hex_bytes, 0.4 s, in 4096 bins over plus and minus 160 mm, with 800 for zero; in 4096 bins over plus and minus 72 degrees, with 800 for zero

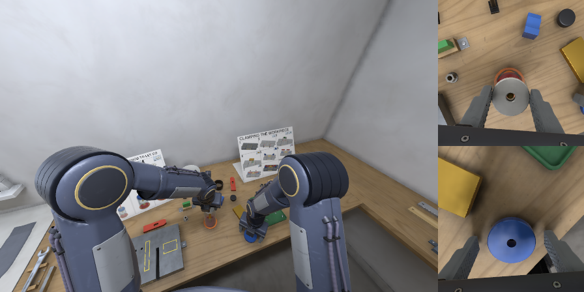R 145 726 309, 0 100 0, 87 0 -49, 82. L -43 605 374, 4 97 25, 99 0 -13, 47. Base. Camera 749, 0 58 81, 100 0 0

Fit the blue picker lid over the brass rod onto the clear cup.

7FE80180C80080080041B7B07FF937800800800A95800800800
